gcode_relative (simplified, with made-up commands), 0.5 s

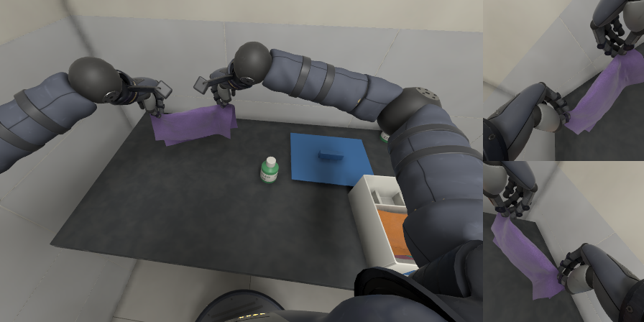R 626 -96 269, 23 0 -97, 94 28 22, 0, tips 16 42 122, 21 56 124, 4 56 125, -13 53 122, -27 55 109. L 631 87 268, 22 0 -97, -93 31 -21, 0, tips 16 -41 123, 21 -55 125, 4 -55 124, -12 -51 122, -27 -53 109. Base. Head -15 50. Camera 125 -19 606, 62 -17 -77, -26 -97 0

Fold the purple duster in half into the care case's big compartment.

T1 G91 G1 X-0.7 Y-1.6 Z-0.2 A-0.1 B0.0 C-0.5 S0.0
T2 G91 G1 X0.5 Y-1.5 Z-0.4 A0.0 B0.0 C0.0 S0.4
M100 (base) 0.0 0.0 -9.2
